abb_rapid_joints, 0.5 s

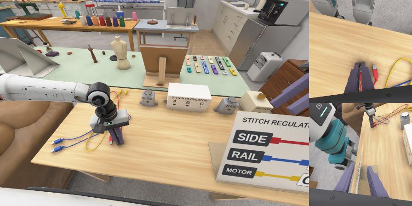R joints 124 62 -126 73 -30 109 -65, 389 -337 1111, -39 63 -67, 86 -1 -51, 39. L joints 94 49 -113 119 -88 71 -92, 336 188 854, -16 -7 -98, -35 94 0, 7. Torso joints 380. Base. Head 6 48. Camera 148 8 1347, 66 7 -74, 11 -99 0
T_ROB_R: MoveAbsJ [123.9,62.4,-126.1,72.7,-29.7,108.6,-65.5], vmax, fine, tool0;
T_ROB_R: g_MoveTo 39.5;
T_ROB_L: MoveAbsJ [93.6,49.4,-113.3,119.2,-87.6,70.8,-92.1], vmax, fine, tool0;
T_ROB_L: g_MoveTo 6.9;
Set_torso [379.8];
Set_base [0.0,0.0,0.0];
Set_head [6.1,48.1];

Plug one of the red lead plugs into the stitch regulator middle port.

T_ROB_R: MoveAbsJ [124.9,59.7,-125.1,75.9,-32.0,107.9,-66.2], vmax, fine, tool0;
T_ROB_L: MoveAbsJ [100.9,47.8,-110.3,118.4,-77.7,77.9,-87.9], vmax, fine, tool0;
T_ROB_L: g_MoveTo 0.0;
Set_base [-0.2,0.0,0.0];
